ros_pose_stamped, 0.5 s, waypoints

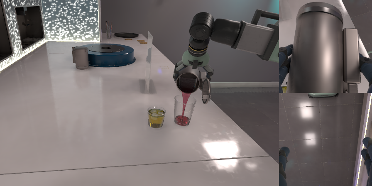R 568 17 304, 0 0 -100, 0 100 0, 126, tips 0 -75 146, 12 74 147, -12 74 147. L 367 548 171, 51 -21 -83, -38 -92 0, 102, tips 0 59 146, 12 -60 147, -12 -60 147. Camera -341 867 427, 90 -15 -40, -14 -99 5
right_pose: {position: {x: 0.5676, y: 0.0165, z: 0.3039}, orientation: {x: 0.000, y: -1.000, z: 0.001, w: 0.000}}
right_gripper: {position: 0.1261}
right_thumb: {thumb_x: 0.0000, thumb_y: -0.0749, thumb_z: 0.1456}
right_index: {index_x: 0.0115, index_y: 0.0736, index_z: 0.1467}
right_middle: {middle_x: -0.0115, middle_y: 0.0736, middle_z: 0.1467}
left_pose: {position: {x: 0.3669, y: 0.5478, z: 0.1712}, orientation: {x: 0.939, y: -0.185, z: 0.285, w: 0.057}}
left_gripper: {position: 0.1023}
left_thumb: {thumb_x: 0.0000, thumb_y: 0.0594, thumb_z: 0.1462}
left_index: {index_x: 0.0115, index_y: -0.0600, index_z: 0.1470}
left_middle: {middle_x: -0.0115, middle_y: -0.0598, middle_z: 0.1470}

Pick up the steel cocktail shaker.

right_pose: {position: {x: 0.5675, y: 0.0163, z: 0.3040}, orientation: {x: 0.000, y: -1.000, z: 0.001, w: 0.000}}
left_pose: {position: {x: 0.3557, y: 0.5522, z: 0.1812}, orientation: {x: 0.901, y: -0.178, z: 0.387, w: 0.078}}
left_gripper: {position: 0.0877}
left_thumb: {thumb_x: 0.0000, thumb_y: 0.0233, thumb_z: 0.1443}
left_index: {index_x: 0.0115, index_y: -0.0271, index_z: 0.1470}
left_middle: {middle_x: -0.0115, middle_y: -0.0275, middle_z: 0.1470}
